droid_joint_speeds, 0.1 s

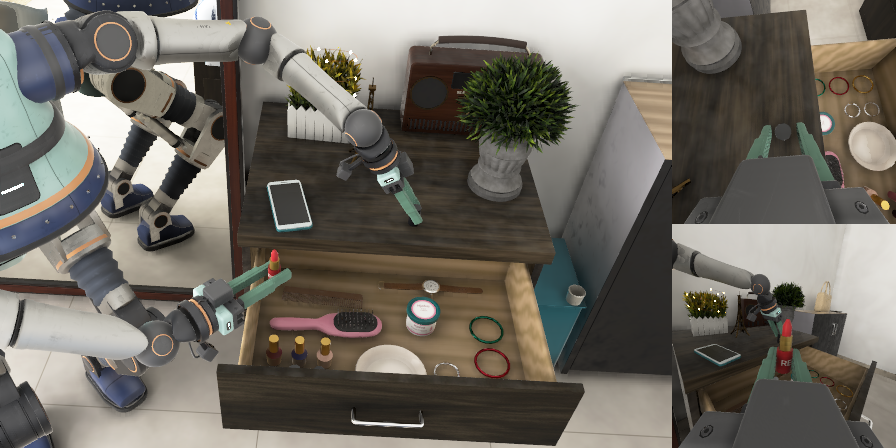R joints 68 -9 -112 46 -143 -39 -138, 462 269 761, 3 100 1, 100 -3 0, 20. L joints 27 76 -38 81 53 -58 56, 460 628 687, 35 39 -85, 73 -68 -1, 36. Torso joints 181. Camera 1044 -212 1572, -51 53 -68, 69 72 5

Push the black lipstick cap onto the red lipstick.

[0.00, 0.00, 0.00, 0.00, 0.00, 0.00, 0.00, 0.88, 0.02, -0.03, 0.00, -0.04, -0.02, 0.00, -0.02, 0.84, 0.000]
